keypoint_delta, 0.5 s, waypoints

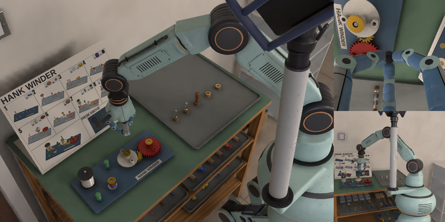R -143 1038 805, 2 100 1, -36 0 93, 12, tips 0 -15 145, 12 7 145, -11 6 145. Base. Camera 1162, 0 76 65, 100 0 0

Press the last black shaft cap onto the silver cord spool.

R410501386493500509500500488t500503499i497497498m503499499 B500500500
